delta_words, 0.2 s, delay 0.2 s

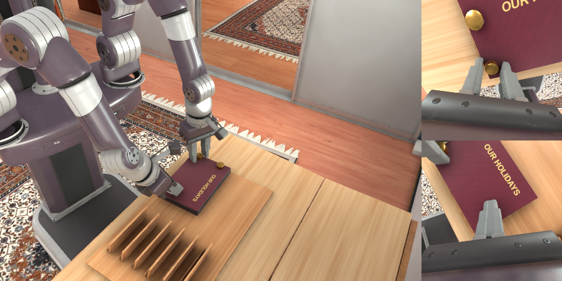R -82 693 619, 45 82 34, 61 0 -80, 0. L -27 696 756, -1 100 1, -85 0 -53, 31. Base. Camera 741, 1 65 76, 100 -1 0

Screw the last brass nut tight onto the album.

R down 3 tipaway 0 open 1 L right 0 ccw 3 close 31 B500500500
